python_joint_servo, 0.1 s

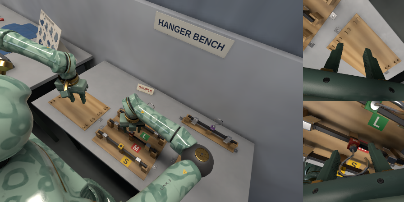R joints 102 26 -94 110 -123 104 14, 440 -71 117, 0 0 -100, 60 -80 1, 56. L joints 132 52 -109 131 140 -100 136, 374 201 210, 0 0 -100, -50 87 0, 40. Torso joints 266. Base. Camera 168 -259 751, 60 26 -76, 53 -83 14
right.servo_j([1.783, 0.456, -1.647, 1.920, -2.147, 1.819, 0.244])
right.gripper.move(0.056)
left.servo_j([2.310, 0.911, -1.894, 2.293, 2.444, -1.745, 2.368])
left.gripper.move(0.040)
torso.move(0.266)
base.move(0.000, 0.000, 0.000)

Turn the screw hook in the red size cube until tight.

right.servo_j([1.838, 0.452, -1.712, 1.920, -2.078, 1.740, -0.245])
